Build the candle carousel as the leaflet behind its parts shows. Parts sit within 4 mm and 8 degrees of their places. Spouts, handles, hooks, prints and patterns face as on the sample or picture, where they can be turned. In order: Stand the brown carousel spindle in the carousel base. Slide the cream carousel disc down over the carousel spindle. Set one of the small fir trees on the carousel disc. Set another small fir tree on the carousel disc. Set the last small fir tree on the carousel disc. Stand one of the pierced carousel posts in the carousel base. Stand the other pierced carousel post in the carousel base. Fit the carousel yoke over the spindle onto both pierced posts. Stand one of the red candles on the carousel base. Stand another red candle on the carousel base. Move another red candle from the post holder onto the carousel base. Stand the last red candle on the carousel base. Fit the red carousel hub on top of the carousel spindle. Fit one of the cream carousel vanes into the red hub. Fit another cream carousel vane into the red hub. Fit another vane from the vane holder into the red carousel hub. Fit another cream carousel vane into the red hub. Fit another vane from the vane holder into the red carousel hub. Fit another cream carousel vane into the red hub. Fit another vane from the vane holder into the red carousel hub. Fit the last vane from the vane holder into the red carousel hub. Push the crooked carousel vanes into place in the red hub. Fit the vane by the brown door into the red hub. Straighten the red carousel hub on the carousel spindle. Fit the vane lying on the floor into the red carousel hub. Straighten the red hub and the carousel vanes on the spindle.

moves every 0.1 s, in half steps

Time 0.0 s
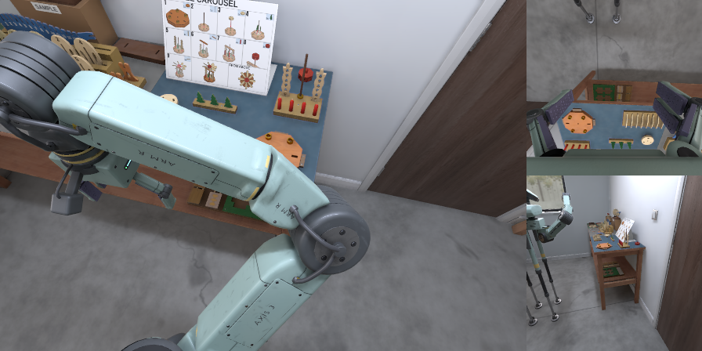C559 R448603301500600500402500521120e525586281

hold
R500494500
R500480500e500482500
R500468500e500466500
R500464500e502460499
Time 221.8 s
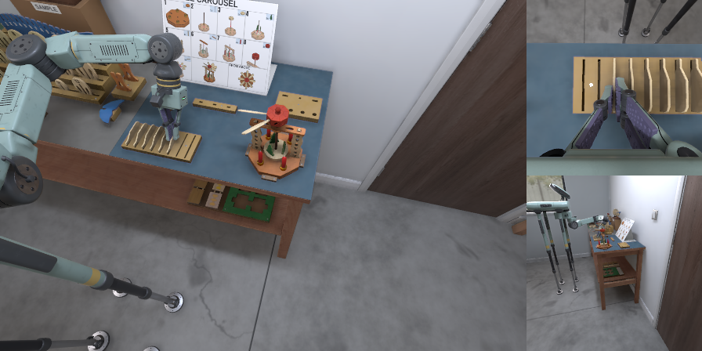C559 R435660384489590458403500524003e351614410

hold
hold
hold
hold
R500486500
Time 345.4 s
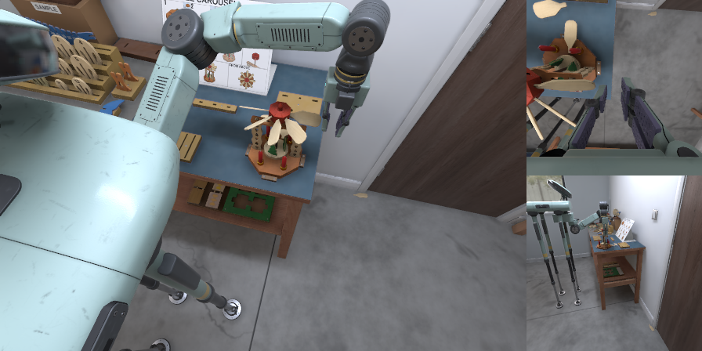C559 R548624361500600501598500481023e465586388

R503498522
R498500513
R494500506
R492496502
R494492502
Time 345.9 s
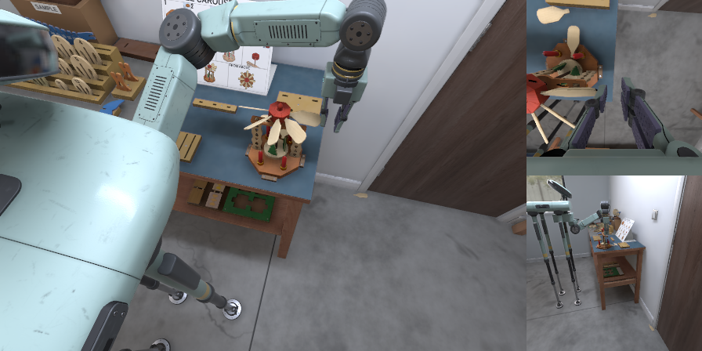C559 R547624364500600501598500481023e463586389

R494492502
R496492501
R496494501
R496496501
hold
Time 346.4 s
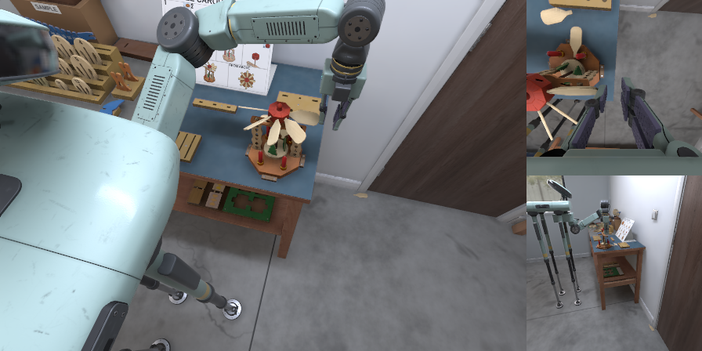C559 R546622364500600501598500481023e462586388

hold
hold
R506496500
R511490496
R513482489
R513472481500500500526
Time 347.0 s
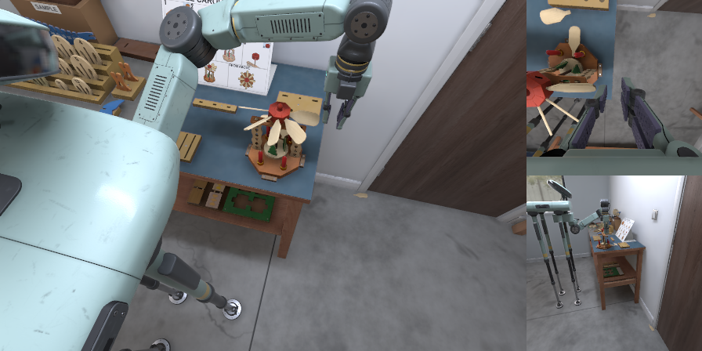C559 R548619363500600500598500481023e464585387

R509456468
R502442453
R492436442
R484442436
R480450437e511482482
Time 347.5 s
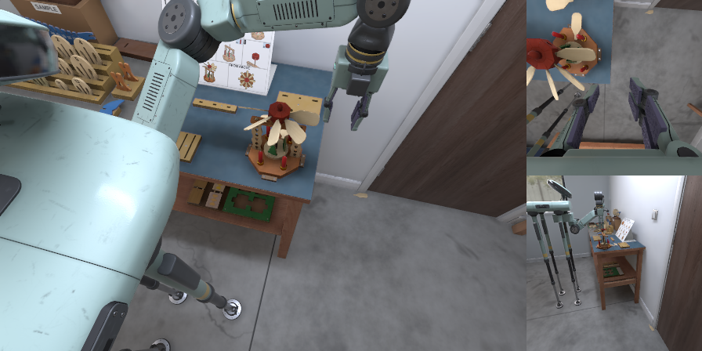C559 R547605349500600501598500481049e468577381

R477456440e520502491
R481470454e518506496
R487484473
R494490487
R498494494
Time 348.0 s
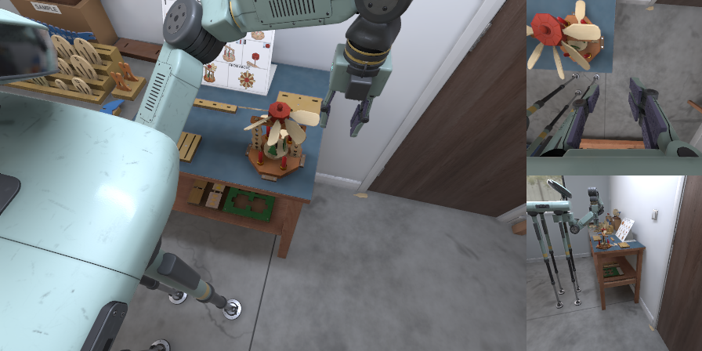C559 R543599341500600501598500481049e470576379

hold
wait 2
B500499500
B500497500
B500495500
B500492500
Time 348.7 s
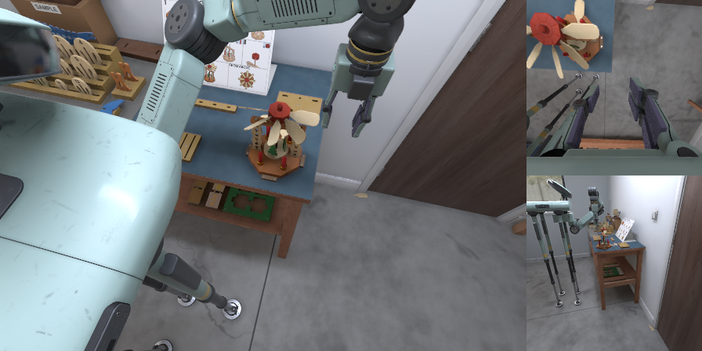C559 R544598340500600500598500481049e472576378

B500489500
B501486500
B501483500
B500480500
B500478500
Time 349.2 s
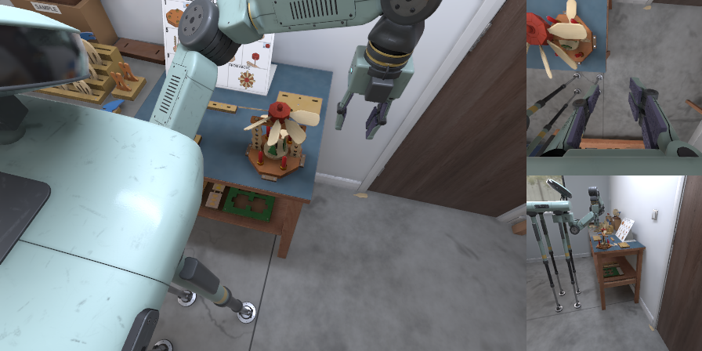C559 R552598339500600500598500481049e479576377

B500476500
B501474500
B501471500
B501468500
B500467500
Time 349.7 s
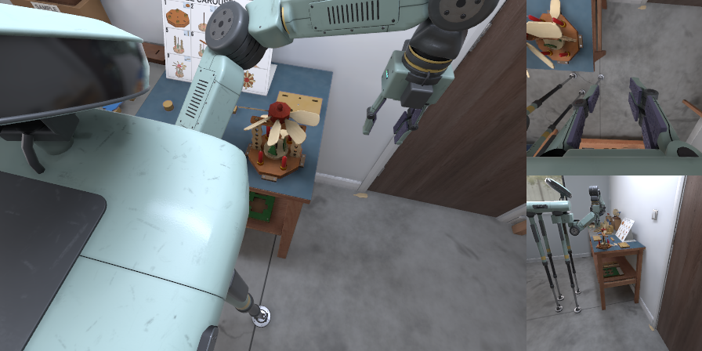C559 R566598335500600500598500481049e493576373

B501465500
B501462500
B501461500
R500502500 B501460500
B501459501
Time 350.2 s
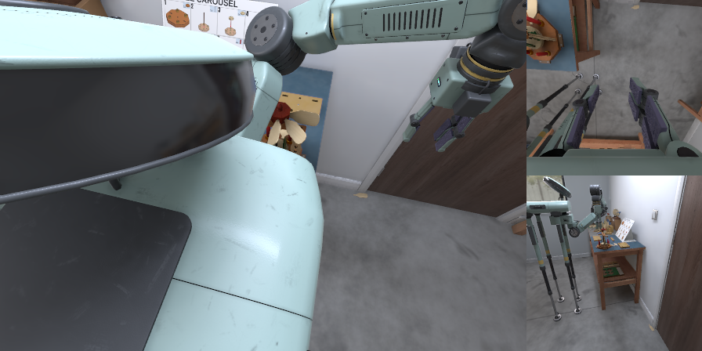C559 R585598331500600501598500481049e513576369

B501457501
B500455500
B500455500
B501454500
B501453500
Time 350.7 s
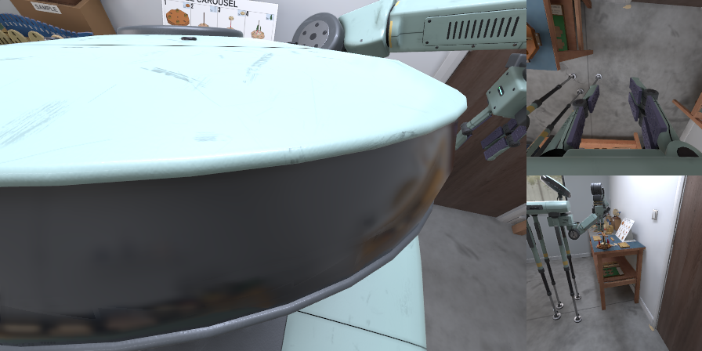C559 R607598326500600500598500481049e535576364

B501453500
B501453500
B501452500
B501452500
B501453500
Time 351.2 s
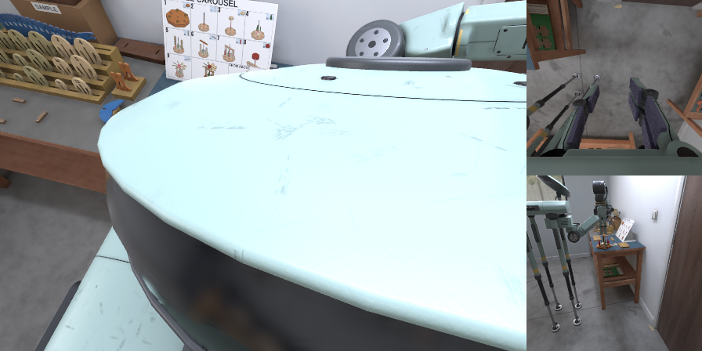C559 R632599320500600500598500481049e560576358

B501454500
B501454500
B501455500
B501456500
B501457501
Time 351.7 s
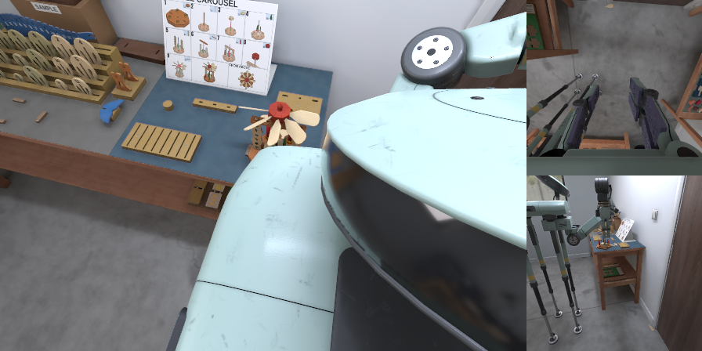C559 R655599315500600500598500481049e583576353

B501458501
B501460500
B501461500
B501462500
B500465500
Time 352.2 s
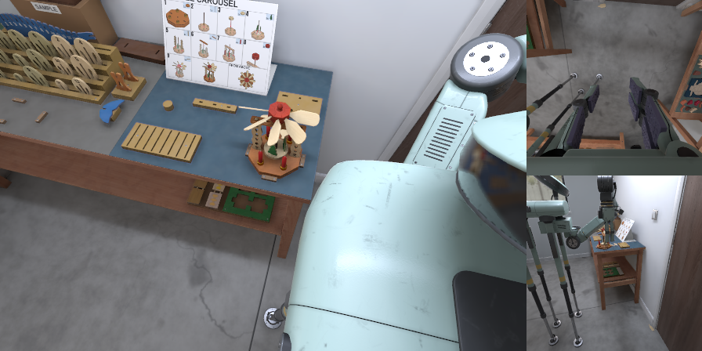C559 R676599310500600500598500481049e603576348

B500467500
B500469500
B501472500
B501474500
B501476500
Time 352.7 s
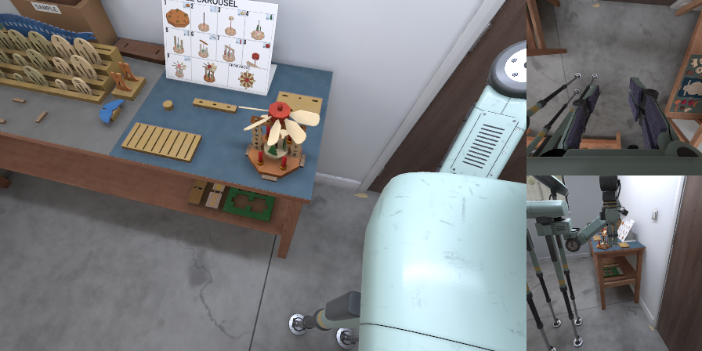C559 R691599307500600500598500481049e619576345

B500478500
B500481500
B500485500
B501487500
B501489500
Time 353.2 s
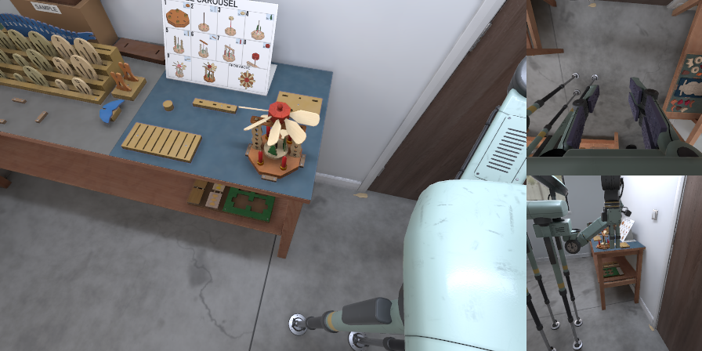C559 R700599305500600500598500481049e628576343

B500492500
B500495500
hold
hold
hold
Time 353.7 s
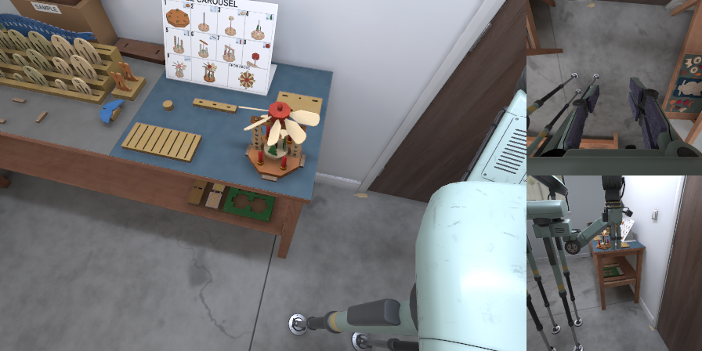C559 R703599304500600500598500481049e630576342

hold
hold
hold
R498496492496508499500
R495492485489516499500
R491488478482526497500
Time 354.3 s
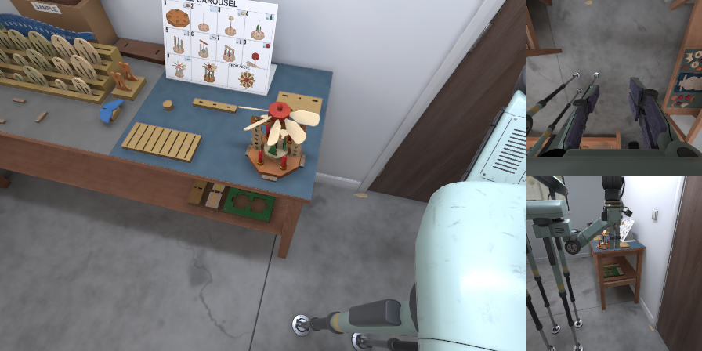C559 R702598303500600497597499476049e630577343

R489482472478534497500
R483474466473544494500
R478468463468552491500
R474464466465554488500
R472462471464552486500e519550519
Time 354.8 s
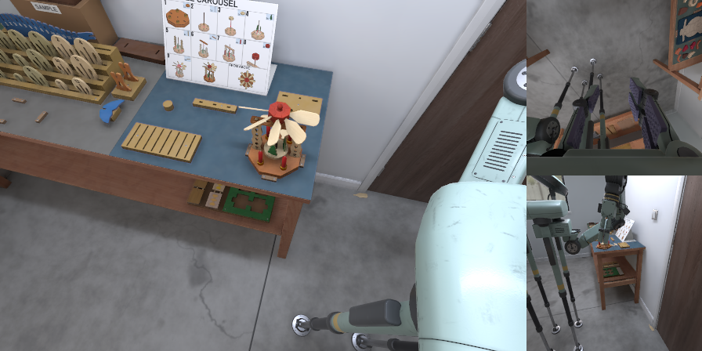C559 R697591294501596471579482442049e633585347

R467460475463554484500e507538517
R465458482465554482500e495526516
R463454489464552478500e495528516
R462454493463550476500e489528518
R462460500467544477500e490526516
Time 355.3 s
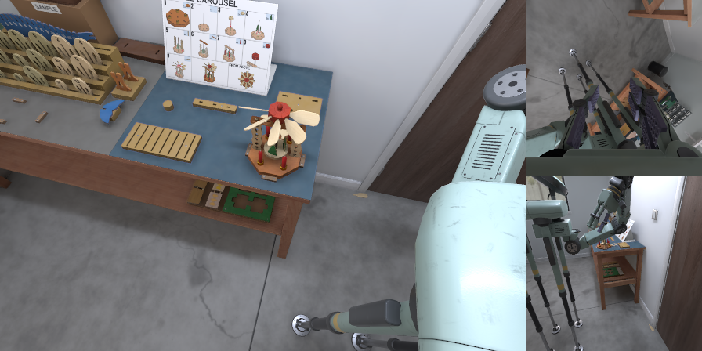C559 R688579290497582443539448424049e632593352

R461460504469542474500e488522514
R459460509468542472500e488524514
R455458517465544469500
R451458524462544466500
R451460530461542464500
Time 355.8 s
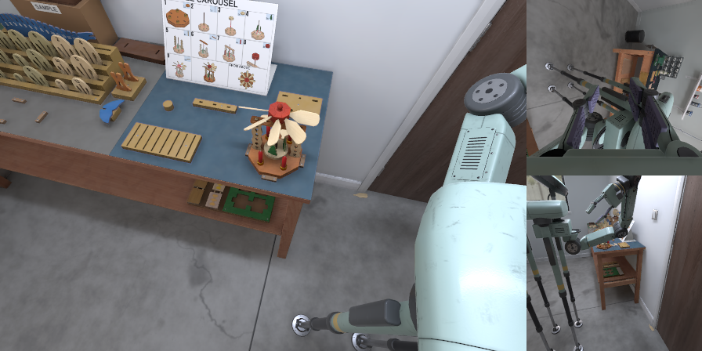C559 R676568293490562423492422438049e631603356

R450464535463540464500
R447466538464538461500
R448472542465534463500
R450476546465532463500
R451480549464530461500
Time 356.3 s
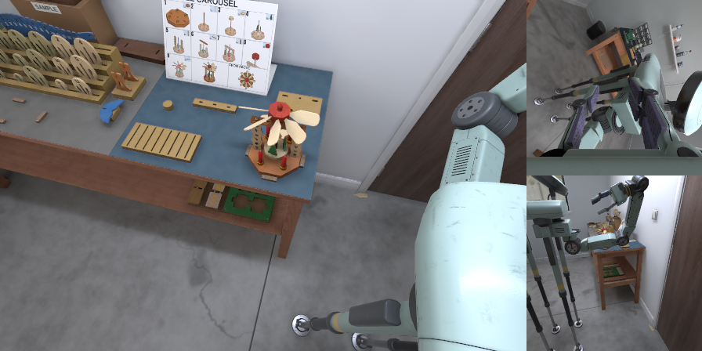C559 R663560304480540410448418475049e634616357

R446482555463530457500
R442486561463528455500
R441490565460528454500
R445496564461524456500
R446502561463520457500
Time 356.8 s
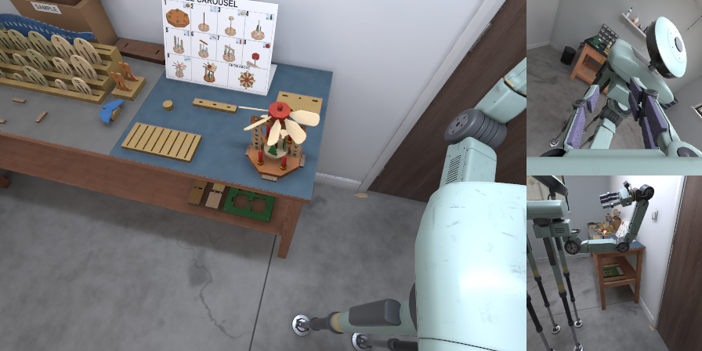C559 R648557320470517406418445516049e637629356

R442504561464520455500
R436506563463520451500
R432506558465518450500
R427504553466518448500
R422500546470520447500e521504487
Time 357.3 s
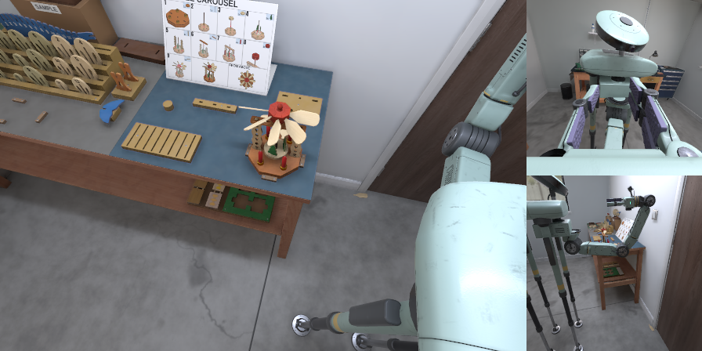C559 R631558336459503409409495541049e639637355

R420500538472520446500
R415498529476520445500
R411496524477520442500e527470487
R409492517482522443500e529460484
R409494510484524442500e524450488
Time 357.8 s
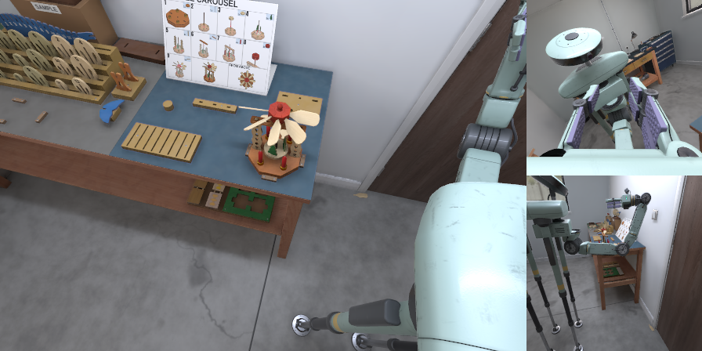C559 R608557344446508416429549551049e645632352

R408496509486524444500
R408502509486526444500
R411506510487530445500
R413512511489532445500
R418518514489532447500
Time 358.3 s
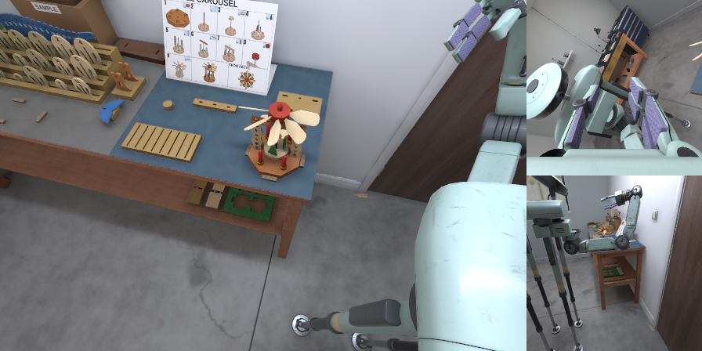C559 R585559347436528428476581553049e648618349

R421524517487534447500
R427530521488536449500
R431534522488536451500
R437538525490538451500
R442542527490542451500
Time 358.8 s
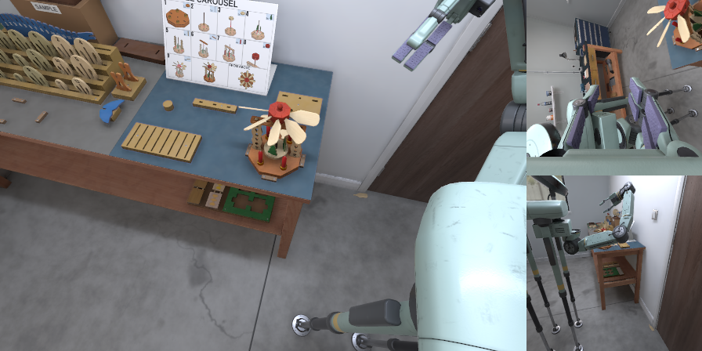C559 R566567353435551444532585542049e649603345

R446550534492546450500
R452554539493548452500e492444482
R460554540495548453500
R469554541496548455500
R479552540497548459500e486458488
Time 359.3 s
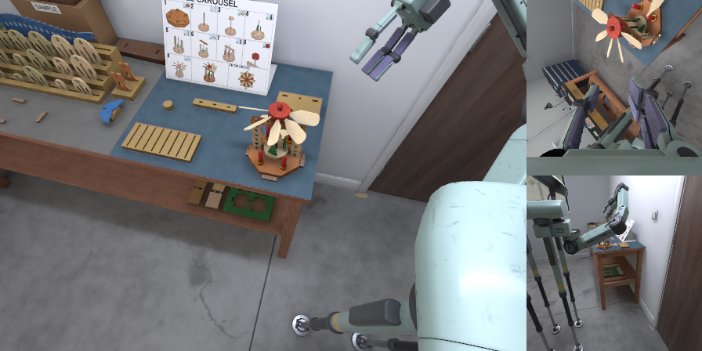C559 R554581363444575466577563513049e647588340

R484552543498548463500e483476499
R493550542502544466500e482490508
R498544539503540470500e483488506
R500528525501528479500
R500514513501516489500
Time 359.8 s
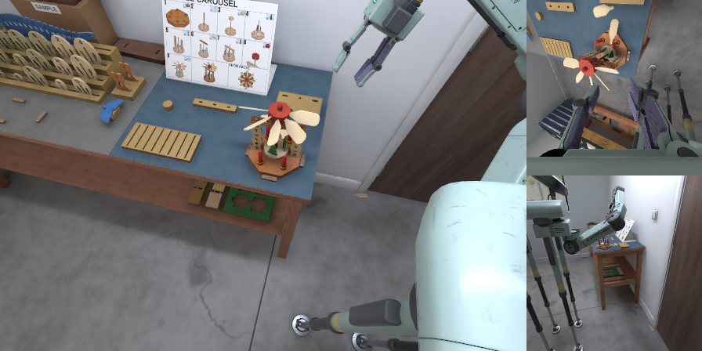C559 R552593373459590483590538481049e643584340

R502506506
R501502502
hold
hold
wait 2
R499500498
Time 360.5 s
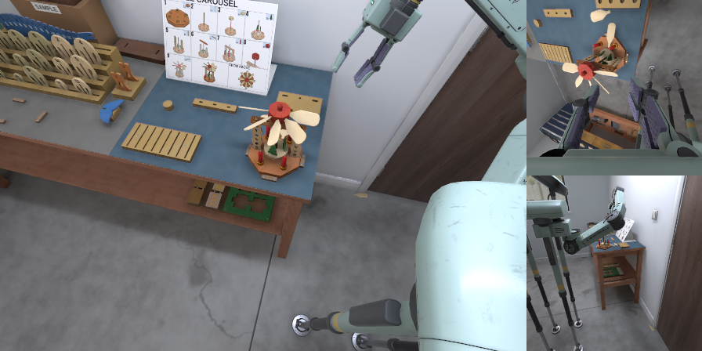C559 R552594373460590485590537479049e643583340

hold
hold
hold
R496512506499500498500
R489526510
R477548520498500494500
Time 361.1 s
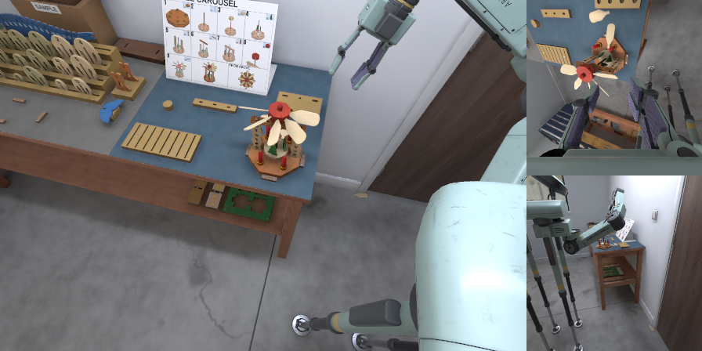C559 R551597375461591484591536479049e642584341

R467566529496500489500
R460584538494502483500
R457594541494502481500
R457596541492502482500
R456596539493500483500
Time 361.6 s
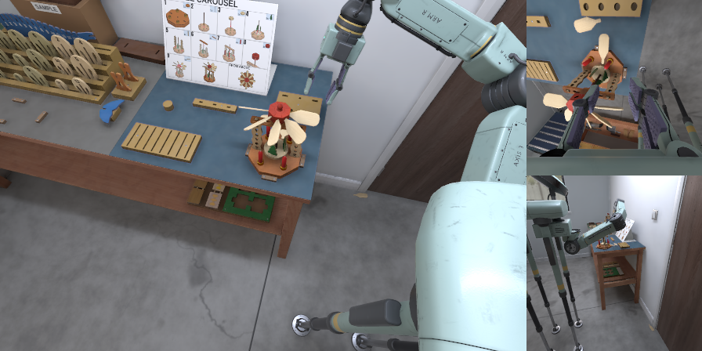C559 R540620385475594478595520476049e630588350

R455598542494502481500
R455596542494502481500
R455598542494502481500
R456596539494500483500
R461590536496500487500
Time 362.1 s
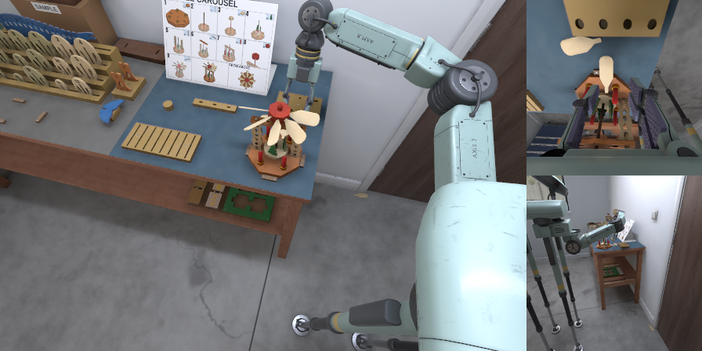C559 R528646395491595472597502475049e610597360

R469580527499502490500
R482558514500502494500
R493534504
R497518499
R500508500
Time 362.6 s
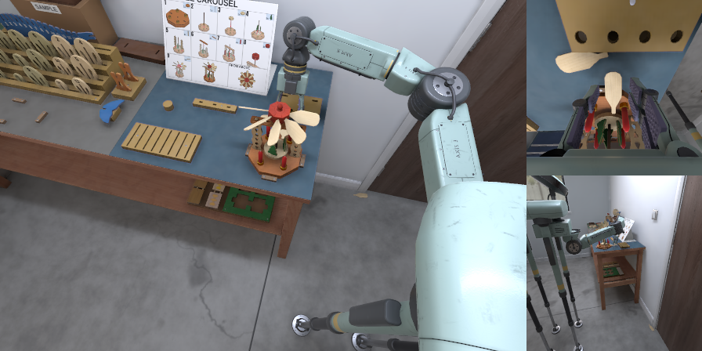C559 R525657398494596471597498474049e602603363

R500502500
hold
hold
R499508498499500503500
R497516497495498504500
R496524495493498504500
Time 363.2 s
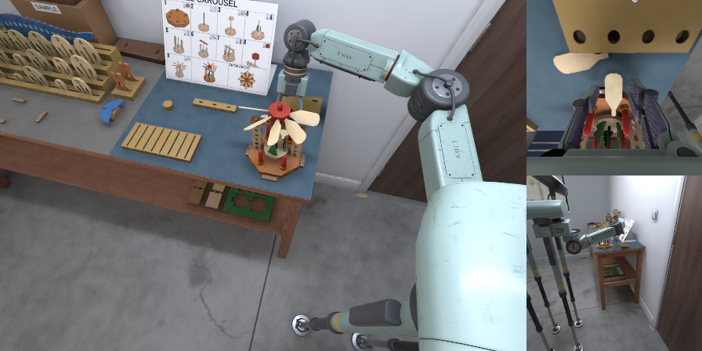C559 R524659397493595469597500475049e603605364

R496526495493498504500
R498524494
R499518496
R499512498
hold
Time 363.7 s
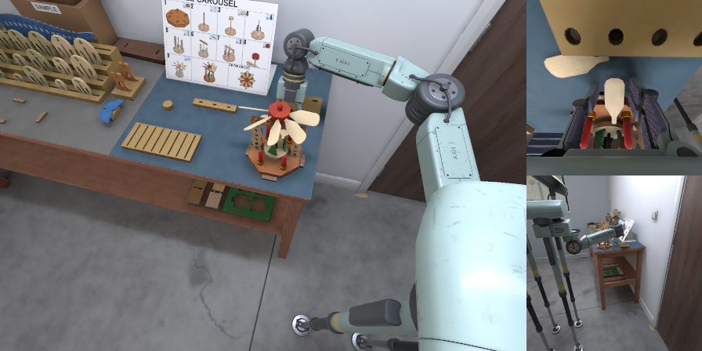C559 R524665396491594467597500476049e603608364

hold
R500500500500500500480
hold
hold
hold
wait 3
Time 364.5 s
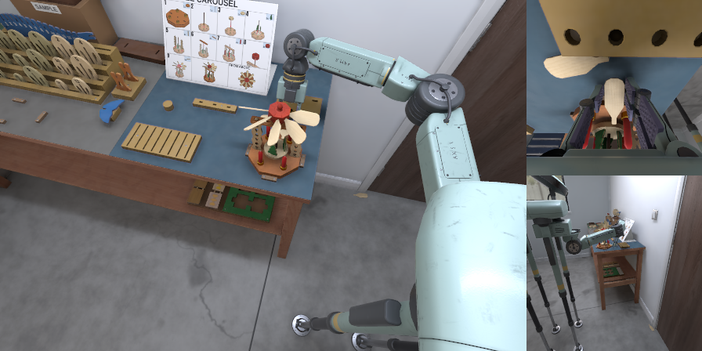C559 R524665396491594467597500476033e603609364

hold
hold
hold
R500500500500500500495
hold
hold
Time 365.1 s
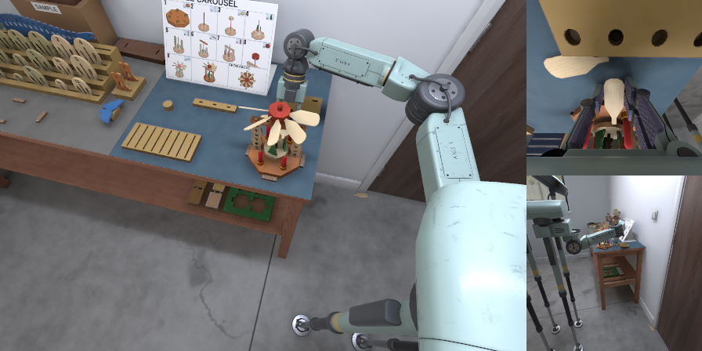C559 R524665396491594467597500476033e603609364

hold
hold
R501488504
R501472508
R492452509503496503500
R482438510504494507500
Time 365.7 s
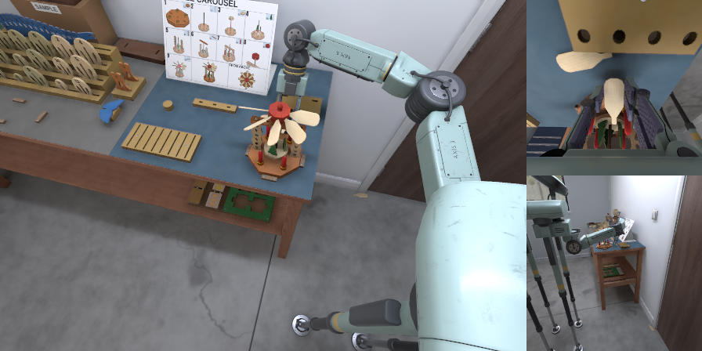C559 R523658398490594468597502477033e602606364

R475442508511486513500
R472452505516480522500
R473462502515478527500
R473460502514478529500
R472460503514478529500
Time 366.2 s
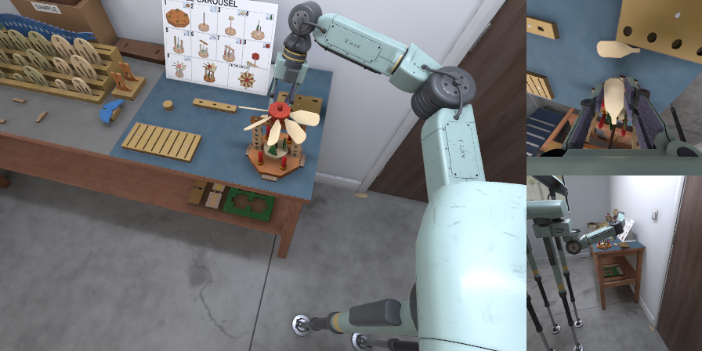C559 R516645399476594477597524497033e604603363

R471462501513478527500
R473460502512478530500
R473462502510478530500
R473462500508476531500
R473462500507476529500
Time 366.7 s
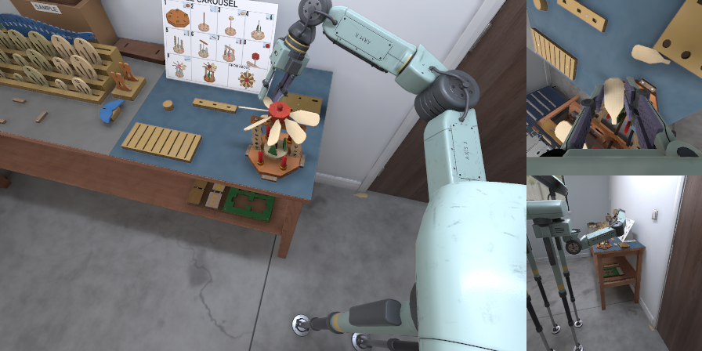C559 R509635399456587478585548520033e607605363

R471460501506478532500
R473460500503478530500
R473460500503478530500
R474460498502478531500
R482462489500482527500
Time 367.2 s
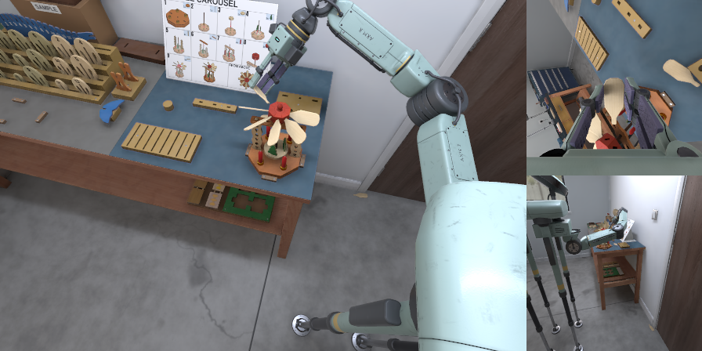C559 R502624399439573470563568537033e606610364

R491468478501484523500
R502478474
R509492476499496504500
R510500484
R506502494498500501500
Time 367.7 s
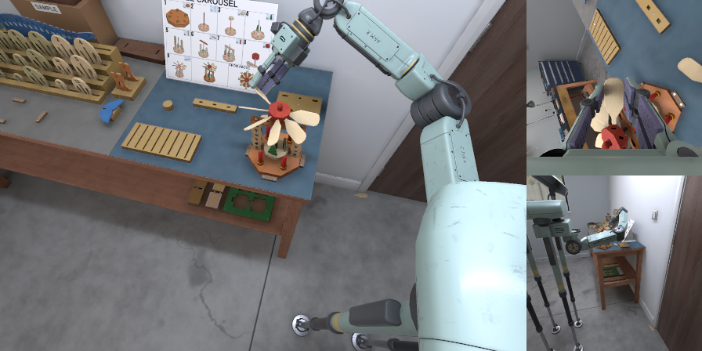C559 R502621394435568467555573540033e610613364

R501500497
hold
hold
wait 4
R505500496499502498500
R509500495497502497500
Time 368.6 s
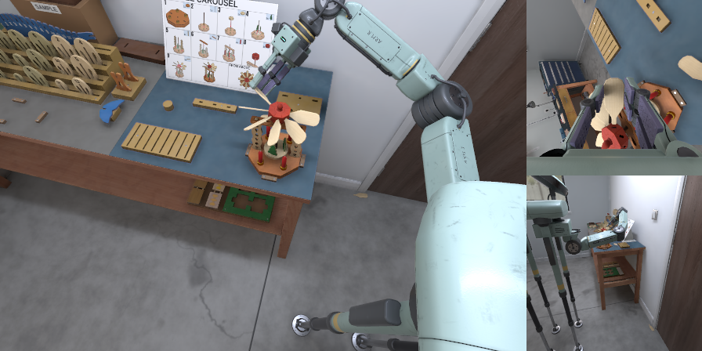C559 R503621393435568467556573539033e610613364

R510500493
R508500493
R506500494
R504500494
hold
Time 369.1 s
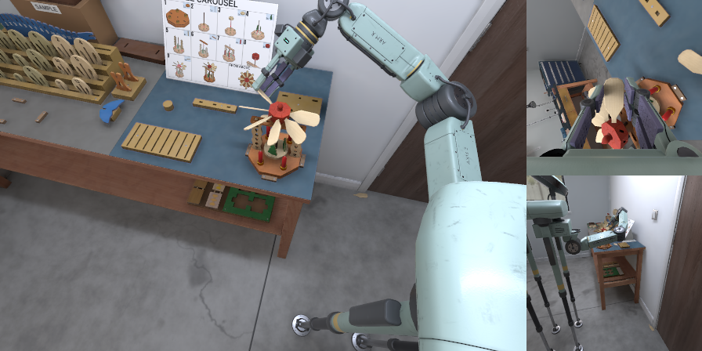C559 R505621391435568466557573538033e613613364

R499500498
R499500498
hold
hold
hold
R505500496502502499500
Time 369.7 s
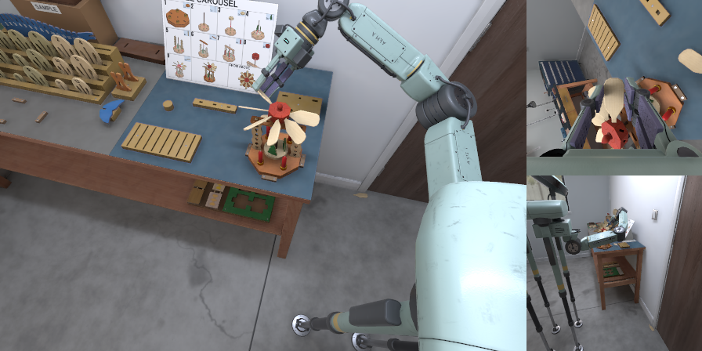C559 R505621391435568466557573538033e613614364

R508500491502506499500
R510498491502506499500
R510498491502504499500
R506498494500504500500
hold
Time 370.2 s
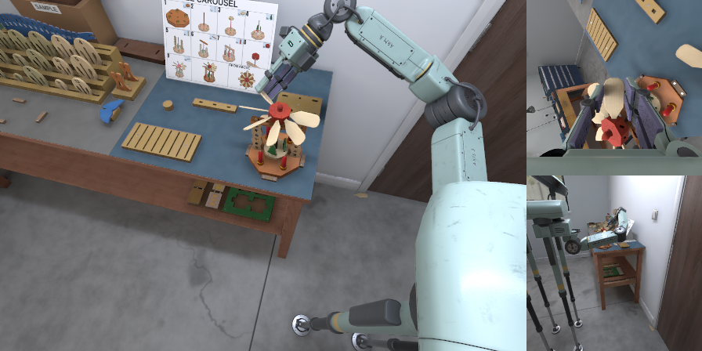C559 R507620389434569471559572537033e618613363

R501500497
hold
hold
hold
R500500500500500500510
R500500500500500500509
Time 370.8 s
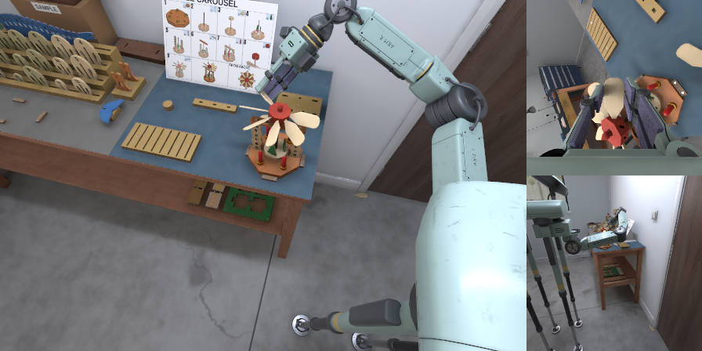C559 R507620389434569470559572537036e618613363

hold
hold
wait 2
R508490504
R516482512500498500504
R518480530503494497500
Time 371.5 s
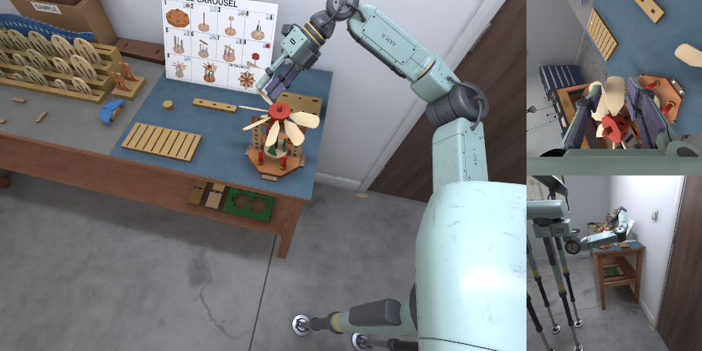C559 R509618390434569470559572537042e618612362

R513486546504490492500
R499500549508480485500
R491514543510474480500
R486524536514470479500
R488528533515470481500
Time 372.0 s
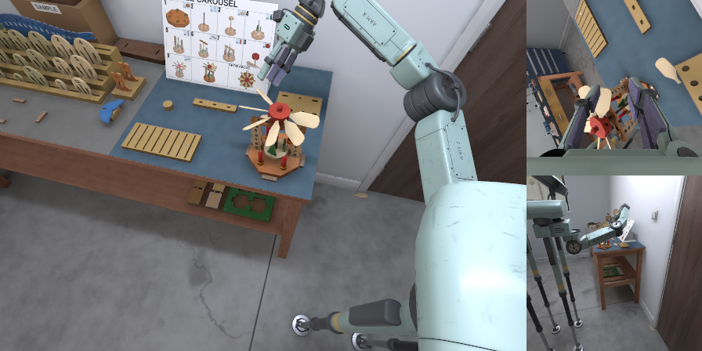C559 R509619401449579465559562552046e599605364

R490534528517468480500
R494540521519470481500
R496544514519468481500
R499546509520468483500
R498548507520470483500
